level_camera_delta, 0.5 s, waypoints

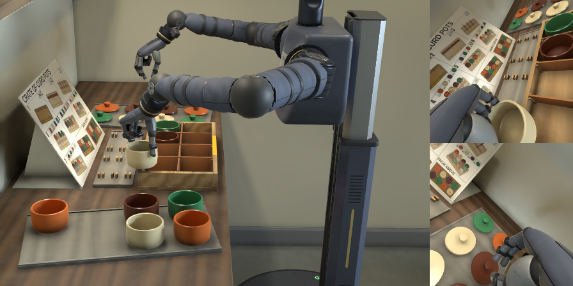R -228 609 2196, -1 100 -1, -98 -1 -19, 15, tips 15 32 125, 24 61 125, 6 62 125, -10 40 66, -21 39 60. L -188 644 1587, -1 100 -1, 72 0 -70, 56, tips 15 1 125, 15 -95 127, 7 -45 62, -10 -42 57, -22 -41 51. Base. Camera 762, 1 37 93, 100 -2 0

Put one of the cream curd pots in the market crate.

R500500500500500500501t500500500i500500500m500500500r500500500l500500500 L548500631500500500485t501479501i501517502m500500500r500500500l500500500 B500500500
